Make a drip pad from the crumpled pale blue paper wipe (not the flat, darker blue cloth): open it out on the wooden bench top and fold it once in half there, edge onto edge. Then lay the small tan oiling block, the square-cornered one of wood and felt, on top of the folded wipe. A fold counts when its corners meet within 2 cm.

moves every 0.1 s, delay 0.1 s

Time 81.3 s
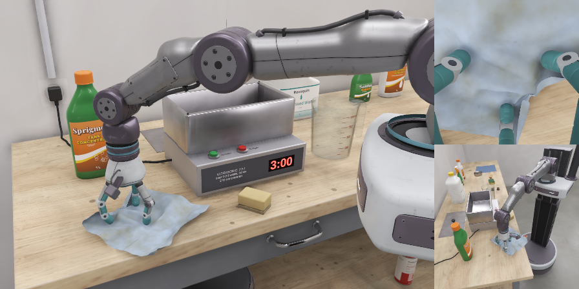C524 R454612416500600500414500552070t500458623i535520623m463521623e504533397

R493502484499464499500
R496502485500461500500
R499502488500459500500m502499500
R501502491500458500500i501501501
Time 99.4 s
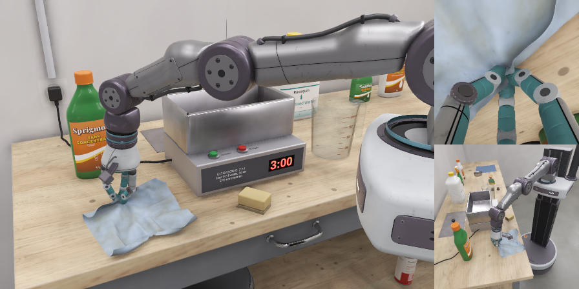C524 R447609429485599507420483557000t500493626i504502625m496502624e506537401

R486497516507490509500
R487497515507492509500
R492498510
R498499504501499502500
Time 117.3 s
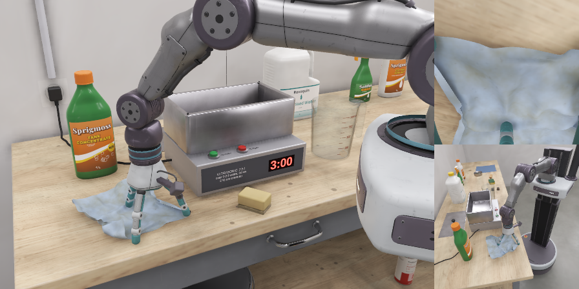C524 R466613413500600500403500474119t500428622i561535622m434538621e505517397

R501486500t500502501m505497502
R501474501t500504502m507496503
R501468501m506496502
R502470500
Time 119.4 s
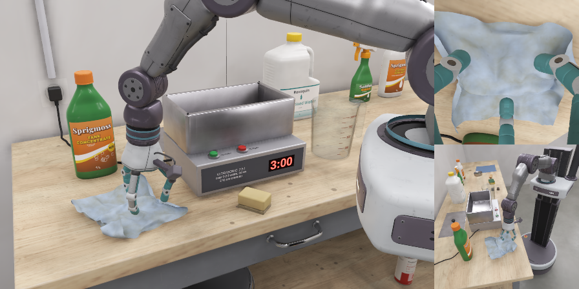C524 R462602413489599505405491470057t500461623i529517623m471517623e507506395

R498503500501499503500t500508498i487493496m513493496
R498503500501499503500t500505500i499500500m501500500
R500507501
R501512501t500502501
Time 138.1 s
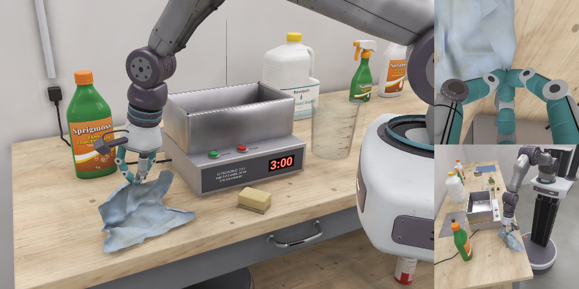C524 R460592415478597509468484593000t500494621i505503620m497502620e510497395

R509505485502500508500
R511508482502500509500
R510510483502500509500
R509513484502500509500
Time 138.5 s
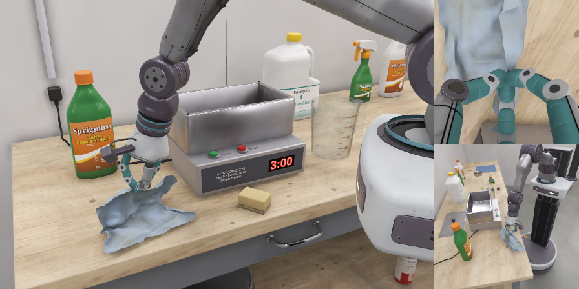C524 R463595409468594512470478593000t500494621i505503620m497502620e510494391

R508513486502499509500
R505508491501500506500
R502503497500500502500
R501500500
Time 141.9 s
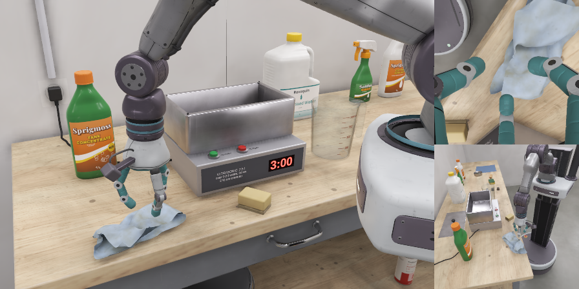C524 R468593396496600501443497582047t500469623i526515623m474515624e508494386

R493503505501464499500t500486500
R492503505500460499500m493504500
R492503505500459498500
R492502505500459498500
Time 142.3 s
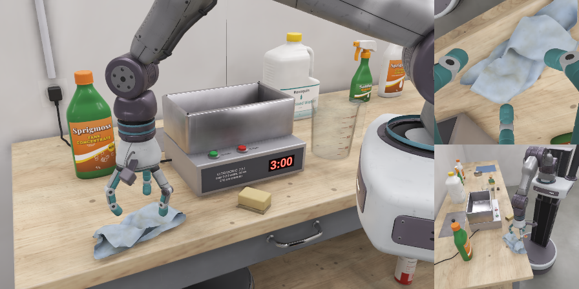C524 R465595397498600501411498545074t500456623i538522623m462522623e507497386

R493502505500459499500
R493502505500459499500
R494502504500469499500
R498501502500485500500
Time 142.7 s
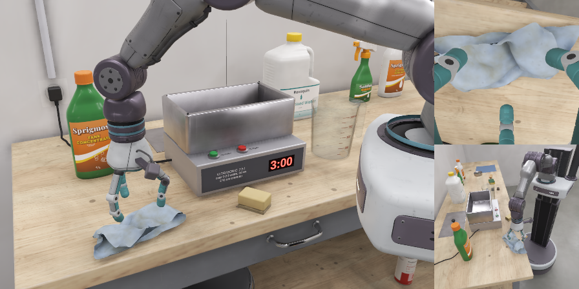C524 R461596399501600500401500483075t500456623i538522623m462522623e505504388

hold
hold
R506502499500517500500t500496500i504502500m497502500
R511505497500534500500
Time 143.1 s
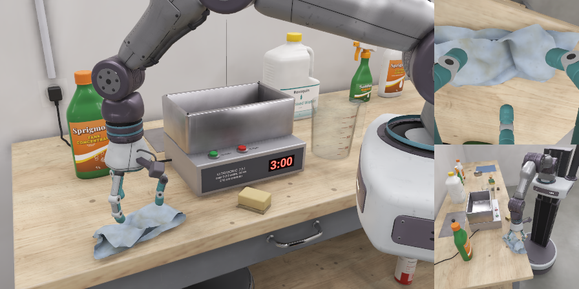C524 R461596399500600500401500483075t500455623i538522623m462522623e505504388

R513506496500541500500
R514506496500541500500
R514506496500541501500
R514506496500541501500
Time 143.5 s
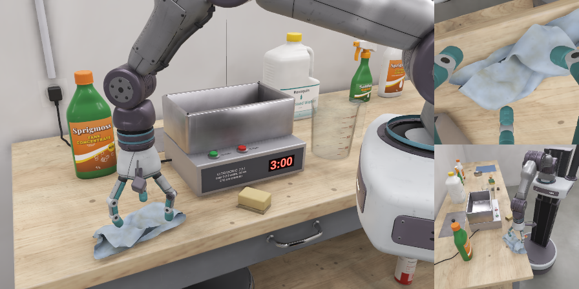C524 R466599397500600500409500542082t500452623i542524623m459524623e505502387

R514506496500540500500
R513506497500537500500
R508503498500524501500
hold
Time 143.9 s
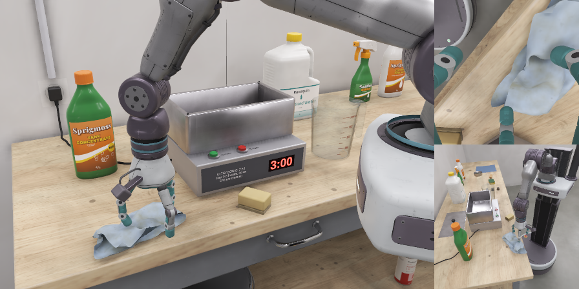C524 R471602395499600500447499585083t500452623i542524623m459524623e506500387

hold
hold
R501508501500500499500
R501515501500499499500
R501517501
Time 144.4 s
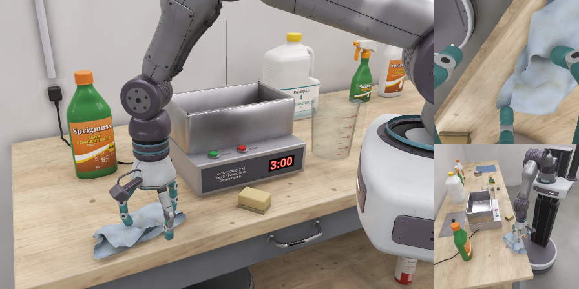C524 R471603395499600500448499585083t500452623i542524623m459524623e506501387

R501515501500500500500
R501512501
R502510501
R502507501
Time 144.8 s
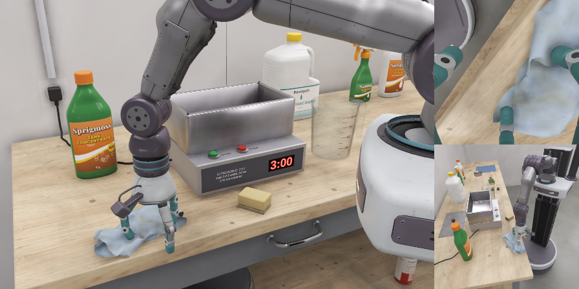C524 R471611396500600500447500585083t500452623i542524623m459524623e503507387

R501506500
R501504500
R501502500t500495500i505503500m495503500
R500502498i506503500m494503500
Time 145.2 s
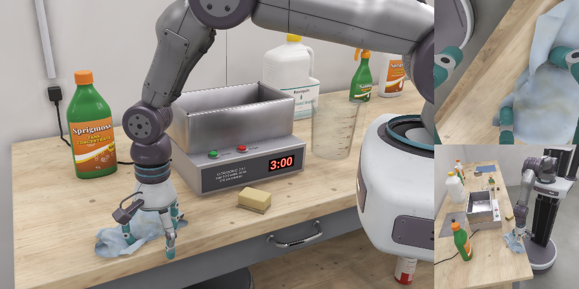C524 R471613396500600500448500585083t500452623i542524623m459524623e503508388

R499502496
R498502496t500493500i510506500m490506499
R498502495t500497500i509505500m493504499
R498502495t500490500i516509499m486508499
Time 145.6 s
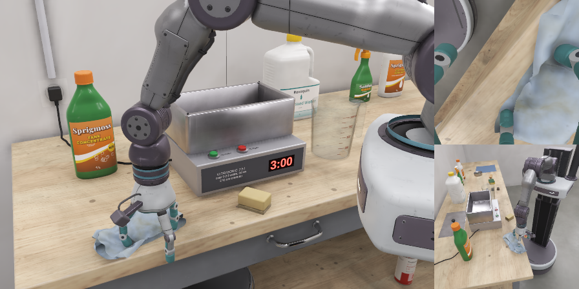C524 R471613394499600500447499585098t500444623i547527623m451528623e503509386

R498502495t500497500i509505499m497502500
R498501495t500490500i514508497m493504500
R499500495t500492500i510506497
Rm496503500
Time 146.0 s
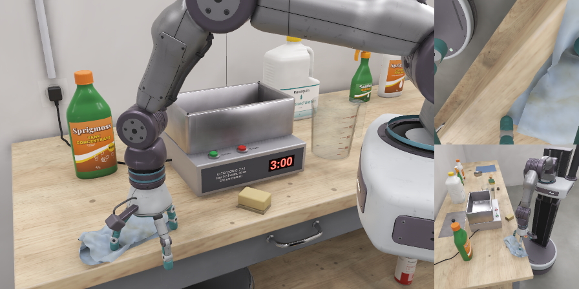C524 R469613392499600500448499585118t500438624i560535622m443533623e502509385

R501498500i498499501m498501500
R501487501i493496503
R501474501i494497502m501500501
R501468501i497498500
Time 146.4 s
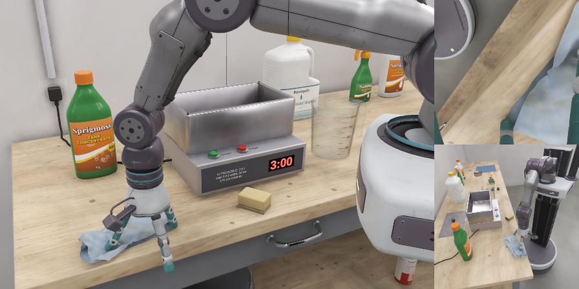C524 R469611391500600500447500585119t500431623i562536623m439535623e502508384

R501470500m502499500
R501481500
hold
R501499501
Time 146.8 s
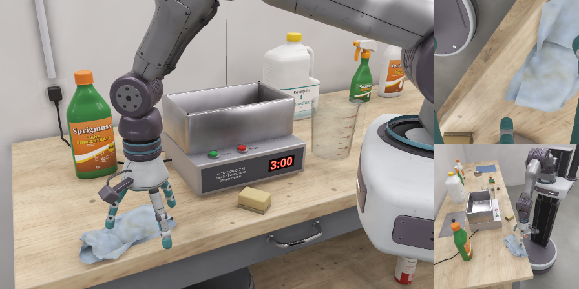C524 R469599391500600500447500585119t500431624i558534624m441534623e505499383

hold
R501500501t500505500i495497500m506497500
R499503500500500501500t500512500i490494500m511494500
R498506499i490494500m511494500
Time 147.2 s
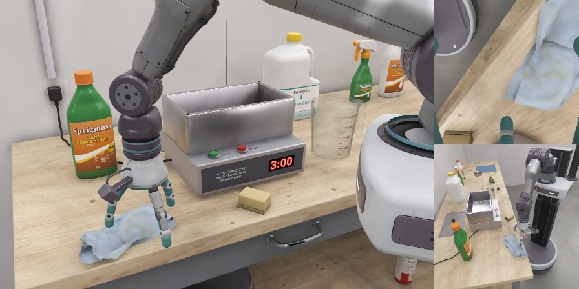C524 R469600391500600500447500585112t500436624i554531624m446531623e505499383

R497506499500500502500t500509499i491495499m510494500
R497506500t500506499i497498499m504498500
R498505500500499502500t500506500i496498500m504497500
R498504500t500503500i499499500m501499500
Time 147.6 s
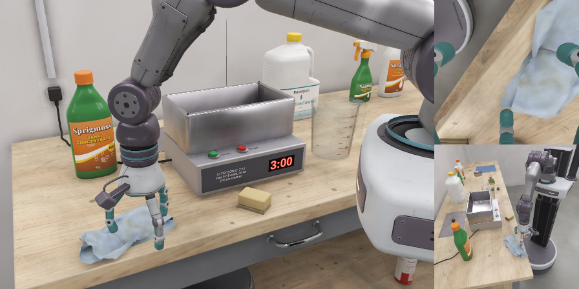C524 R467603390497600501447498585092t500447623i546527623m455526623e504502383

R499503500500500501500t500504501i486492500m513492500
R500502500500500501500t500500499i498499500m502499500
R500501500t500502500i496498500m504498500
Ri504502500m496503500
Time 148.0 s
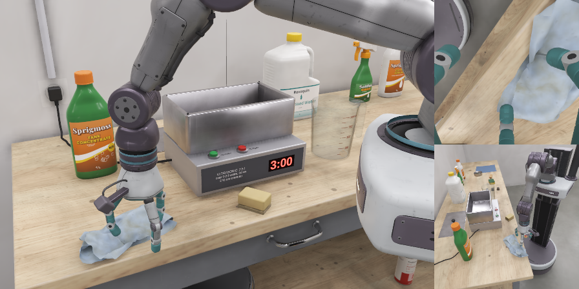C524 R466604390496600501447497585082t500449623i540523623m461523623e504503383

R501500500
hold
hold
R501507502
R500514503
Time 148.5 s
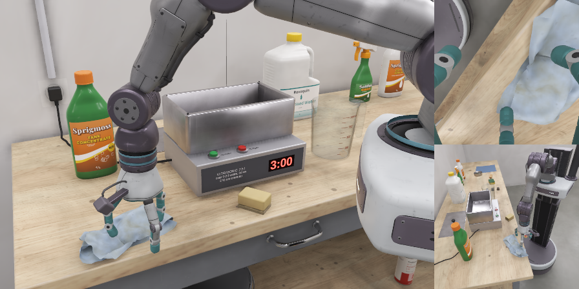C524 R466605390496600501447497585085t500451623i542524623m458524623e503504383

R500515503
R501513502
R502510501
R502508500
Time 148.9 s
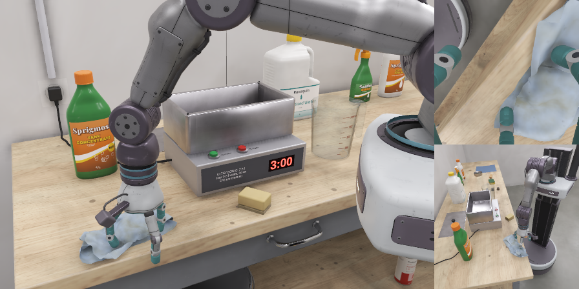C524 R466611391496600501447497585085t500451623i542524623m458524623e502508384

R501506500
R501503501
R501503501
hold
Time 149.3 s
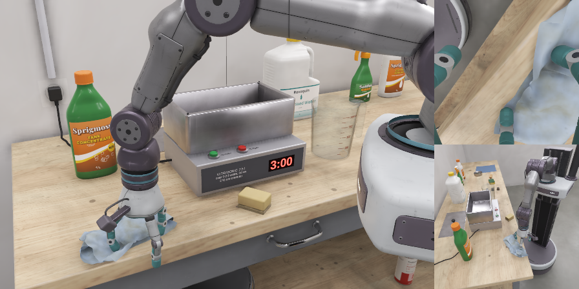C524 R466613391496600501447497585085t500451623i542524623m458524623e502510384

hold
R501503500500500499500
R501503500499500498500
Rm499501501
hold
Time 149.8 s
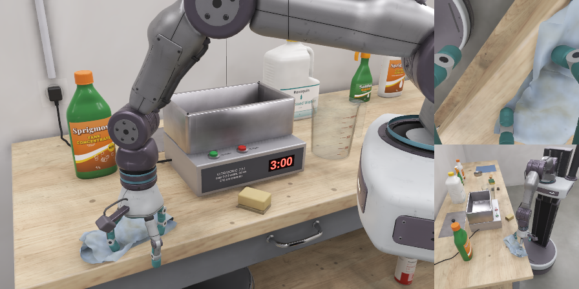C524 R466613391498600501447498585085t500451623i542524623m458524623e502511384

R501503501
hold
Rt500496500i504503500m495503501
R500503499500501500500i505503500
R498503498500503500500t500495500i507504500m492504501
R497503498500504499500t500495500i508504500m490506500
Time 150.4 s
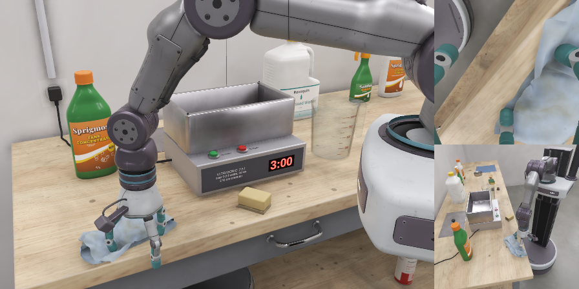C524 R465613390498600501448498586092t500447624i547527623m455526623e501511383

R498503497500503499500i504502500m491505500
R498503497500503500500t500494500i505503500m488507499
R498503498500503500500m490506498
R497503498500503500500t500493499i508505499m488507497
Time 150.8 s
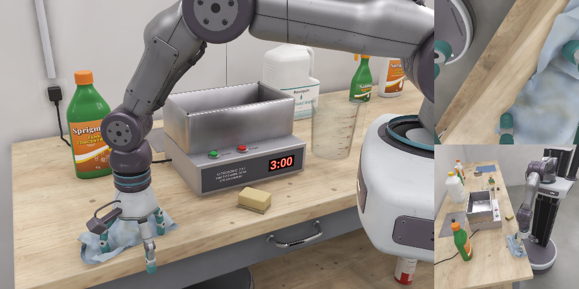C524 R464613389499600500453499588109t500440624i551529624m444532623e501512382

R496503498500503500500i508505499
R496502497500504499500t500492500i511506498m497502500
R497501498500503499500i509505498m502499501
R499501499m504498502
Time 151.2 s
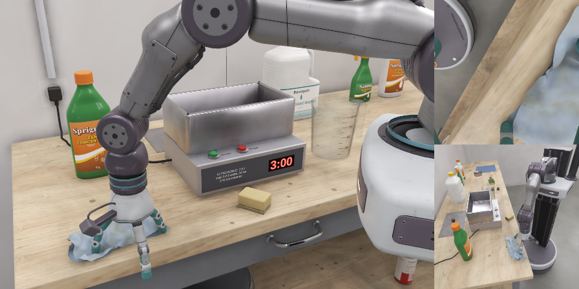C524 R462613388498600500457499590119t500432623i563536622m437537621e501514382

R501499500
R501488500i500500501m505497503
R501477500i497498502
R501471500i495497502m502499501
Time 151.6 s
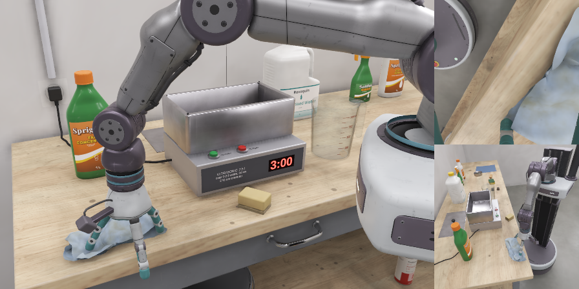C524 R461609388499600500457499590119t500431623i565537622m441534624e501510381

R502472501i495497502
R501482501m499500499
hold
hold
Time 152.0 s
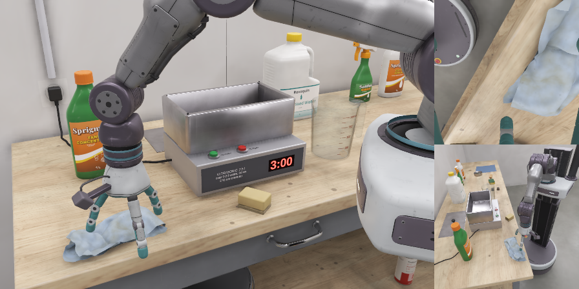C524 R462601388499600500457499590119t500431623i560535623m441534624e503504381

hold
R486500493500493501500t500505500i494497500m505497500
R471500487500486502500t500512500i489494500m511494500
R468500486501485503500m510494500
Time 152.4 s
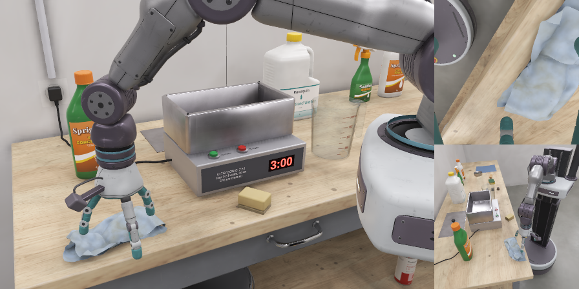C524 R457601386498600500451499587118t500434624i557533624m444533623e502506380

R473499488501487503500t500509499i492495499m510494500
R479499491500489502500t500506499i493496499m504498499
R484499493500491502500t500506500i497498500m504498500
R490500495500494502500t500502500m501499500
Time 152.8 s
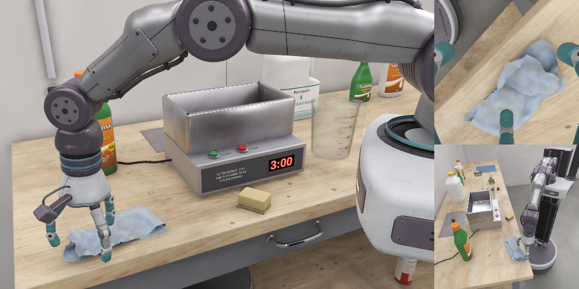C524 R445601380495600501434496575092t500447623i545526623m455526623e499518376

R494500497500497501500t500504501i488493500m513492500
Rt500500499i498499500m502499500
Rt500504500i493496500m507496500
Rt500501500i504502500m495503500
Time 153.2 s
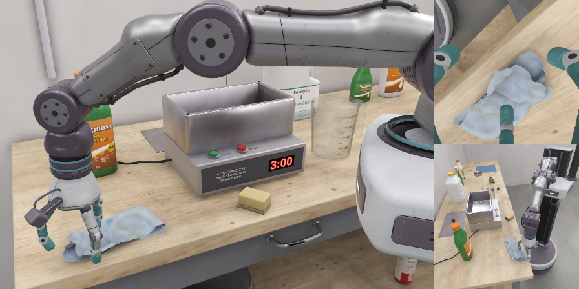C524 R443601379494600501432496573082t500450623i540523624m460523623e499521375

Rm496502500
R503499503t500504500i495497500m505497500
R513501511500502501500t500513500i491495500m510494500
R524504520500504501500i490494500
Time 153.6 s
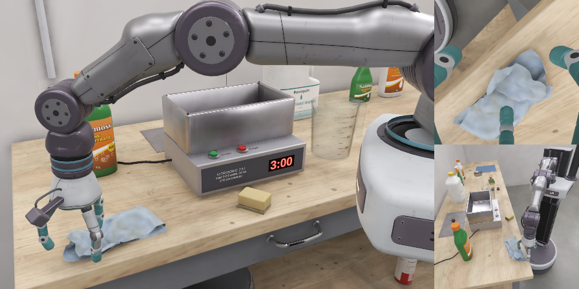C524 R445602381494600501433495574074t500455623i537521624m463521623e499518376

R527503522500505500500t500510500i490494500m509495500
R524502520500504500500i496497500m505497500
R519502516500503500500t500505500i496497500m504497500
R515502512500503500500t500504499i496498499m504498499
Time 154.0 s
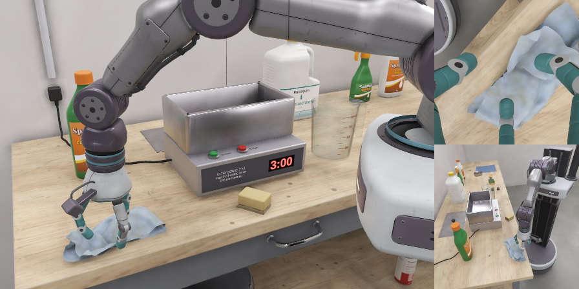C524 R454603389493600501437495578056t500465623i530517624m471517624e501510381

R510502508t500510498i487493497m512493497
R506500505t500502500i499499500m501500500
R503499503
Rt500497501i505503501
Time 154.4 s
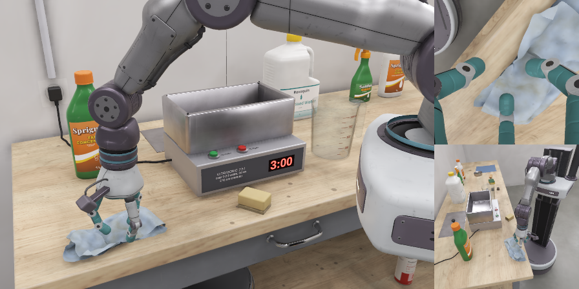C524 R457604392493600501439495579042t500471623i523513623m477514622e502508383

hold
Rt500499500
R502501501
R502507502500498500500
R502514503500496500500
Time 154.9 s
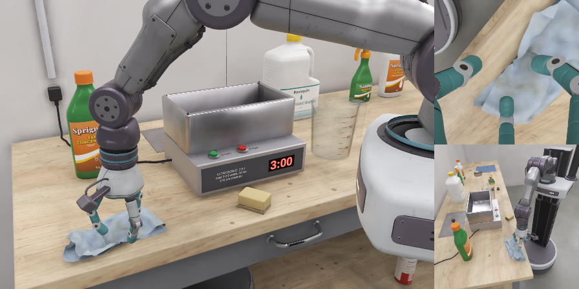C524 R457604392493600501439495579049t500469623i527516623m473516623e502508383

R501515503
R501513502
R501510501
R501507501
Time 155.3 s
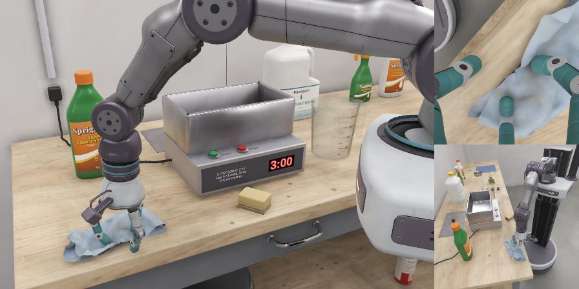C524 R457611393494600501436495577049t500468623i527516623m473516623e501514384

R502505500
Rt500495500i505503500m495503500
R501501498
R500501496500499499500t500495500m494504500
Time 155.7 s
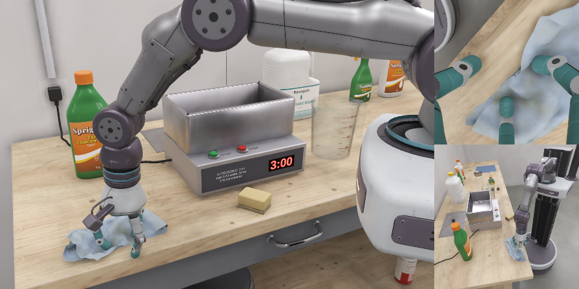C524 R457612393493600501436495577053t500466623i529517623m472516623e501515384

R499500495t500493500i506504500m489506500
R499500494500499499500t500495500
R499500494500499499500t500490500i509505500m486508499
R500500494500499499500t500495500i505503500
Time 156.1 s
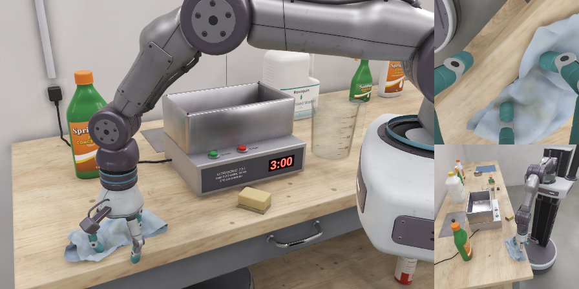C524 R456612390495600501435496576069t500459623i535520623m463521623e500516382

R500500494500499499500t500489500i509505500m485509499
R500500494500498499500t500494500i505503500m490506499
R500500495t500489500i510506500m486508498
R499499495500499500500t500495500i507504500m492504499
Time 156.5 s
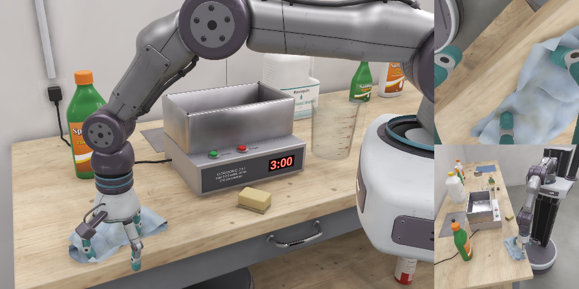C524 R456613388497600501434497575091t500450623i542524624m450529622e500517381

R499499494500499500500t500488500i514508499m495503501
R500499494t500496500i507504499m504497502
R500499495500499499500t500491500i510506499m498501502
R500499495t500492500
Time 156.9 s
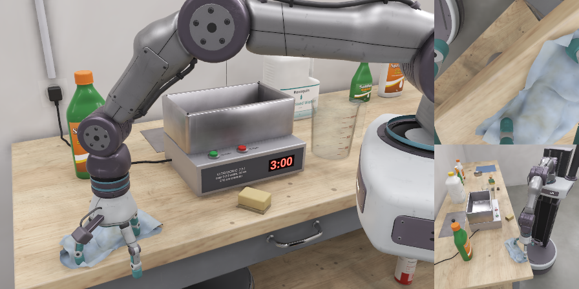C524 R455613385497600501432497574112t500439624i554531623m444532623e499518379

R501500497500499500500i504502500
hold
hold
hold
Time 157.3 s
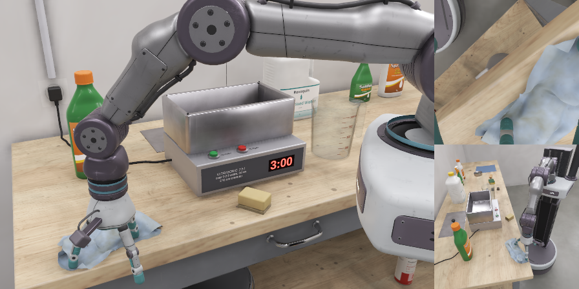C524 R455613383497600500432498573119t500431624i560534623m440535623e499518378

R504499505500501500500m501500500
R508499510500502500500
R510499513500502500500
R510499513500502500500
R510500514500502500500
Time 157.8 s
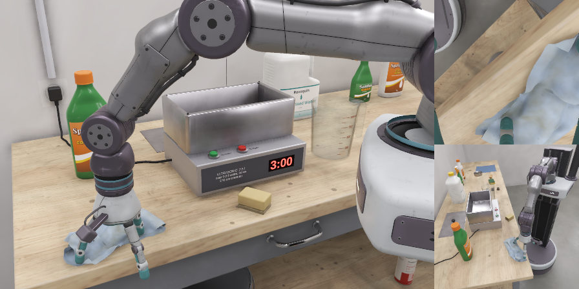C524 R457612387498600501433498574119t500431624i560534623m441534623e500516381

R510499513500502499500
R509499511500502499500
R507497508500502500500
R504486504
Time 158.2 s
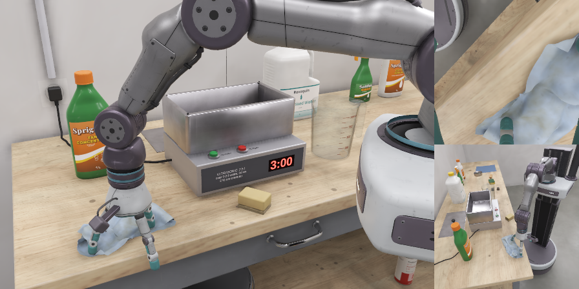C524 R461612392498600500436499577119t500431624i560534623m441534623e501513385

R501476501
R496475498
R490481495t500505500i494497500m505497500
R486489493t500512500i489494500m510494500
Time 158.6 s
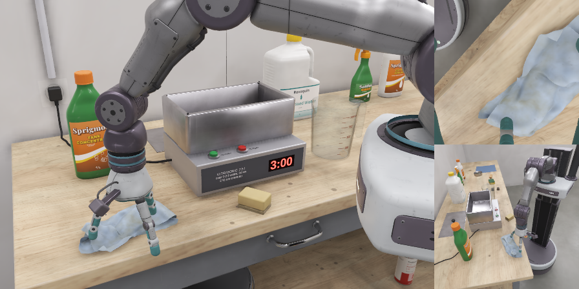C524 R461605393498600501436498577119t500431624i560534623m441534623e502508384

R484495492i490494500m510494500
R483496492t500509499i490494499m509495499
R483497493500501501500t500506500i496498500m503498500
R484497492t500506500i496498500m504498500
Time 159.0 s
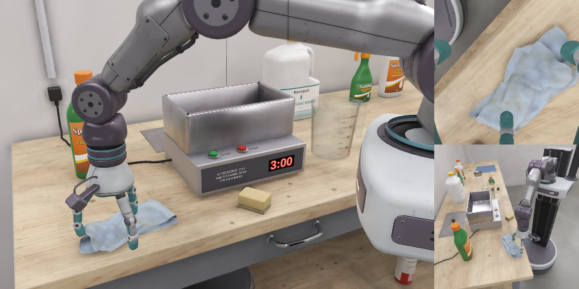C524 R453601389498600500436499577096t500444623i546527623m453527623e501513381

R485497492t500502500m502499500
R491498496t500503501i486492500m514492500
Rt500499500i498499500m502499500
Rt500503500i495497500m505497500
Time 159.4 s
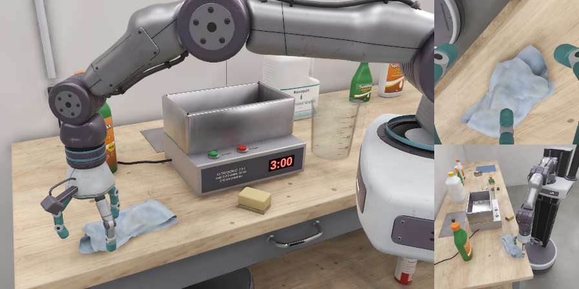C524 R447600386498600500437498578087t500448624i542524623m457525623e500517379

Rt500502499i505503500m496503500
R501501500500501500500
R499510499500505498500
R498520499499509497500
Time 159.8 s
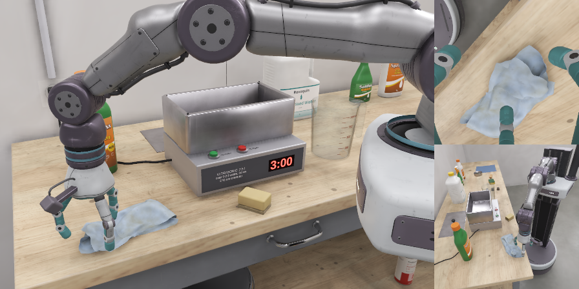C524 R447601386498600500437498578084t500450623i541524623m458524624e499518379

R499522500500508498500
R501518500500503499500
R502513500
R502510501
